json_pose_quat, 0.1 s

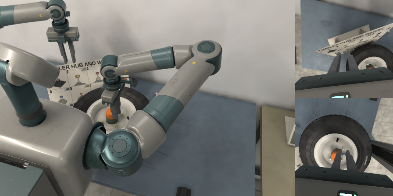R 382 -80 231, 0 0 -100, -100 2 0, 18. L 560 220 323, 0 0 -100, 34 -94 0, 27. Base. Camera -279 -412 1086, 67 20 -72, 29 -96 1
{"right": {"position": [0.382, -0.080, 0.231], "rotation": [0.003, 0.702, -0.712, -0.001], "gripper": 0.018}, "left": {"position": [0.560, 0.220, 0.323], "rotation": [0.001, -0.985, -0.174, -0.001], "gripper": 0.027}, "base": [0.000, 0.000, 0.000]}

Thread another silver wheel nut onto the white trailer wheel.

{"right": {"position": [0.383, -0.079, 0.223], "gripper": 0.000}}
